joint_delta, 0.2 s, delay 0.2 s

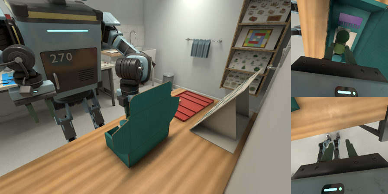R joints 83 55 -76 138 77 -96 81, 312 -209 158, -1 0 -100, 1 -100 0, 38. L joints 75 11 -62 83 56 -105 151, 499 45 115, 0 1 -100, 100 1 0, 33. Torso joints 479. Base. Camera 854 -231 442, -63 63 -45, 71 71 1

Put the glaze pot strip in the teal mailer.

R499502500500500501498500 L504480495487493501512488 B500500500
